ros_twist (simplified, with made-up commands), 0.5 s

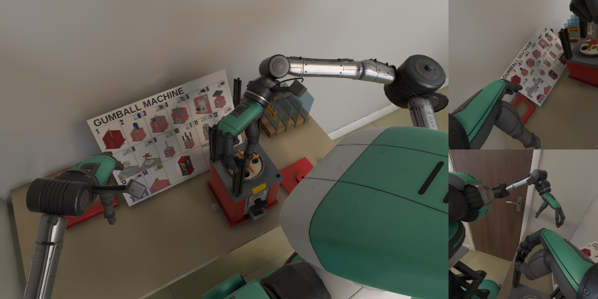R 353 39 325, -50 22 -84, 7 97 22, 14, tips 15 32 124, 24 61 125, 7 60 125, -10 42 56, -22 42 51. L 431 300 316, 0 0 -100, -91 42 0, 96, tips 15 16 121, 21 -108 123, 4 -110 123, -13 -111 119, -28 -108 100. Base. Camera 58 255 925, 48 -29 -83, -50 -86 1

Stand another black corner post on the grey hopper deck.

right_twist: {linear: {x: 0.001, y: 0.000, z: -0.026}, angular: {x: -0.03, y: 0.01, z: -0.03}}
right_gripper: {position: 0.000}
right_thumb: {thumb_x: 0.000, thumb_y: 0.000, thumb_z: 0.000}
right_index: {index_x: 0.000, index_y: 0.000, index_z: 0.000}
right_middle: {middle_x: 0.000, middle_y: 0.000, middle_z: 0.000}
right_ring: {ring_x: 0.000, ring_y: 0.000, ring_z: 0.000}
right_little: {little_x: 0.000, little_y: 0.000, little_z: 0.000}
left_twist: {linear: {x: 0.000, y: 0.000, z: 0.000}, angular: {x: 0.00, y: 0.00, z: 0.00}}
left_gripper: {position: 0.096}
left_thumb: {thumb_x: 0.000, thumb_y: 0.000, thumb_z: 0.000}
left_index: {index_x: 0.000, index_y: 0.000, index_z: 0.000}
left_middle: {middle_x: 0.000, middle_y: 0.000, middle_z: 0.000}
left_ring: {ring_x: 0.000, ring_y: 0.000, ring_z: 0.000}
left_little: {little_x: 0.000, little_y: 0.000, little_z: 0.000}
cmd_vel: {linear: {x: 0.000, y: 0.000}, angular: {z: 0.000}}
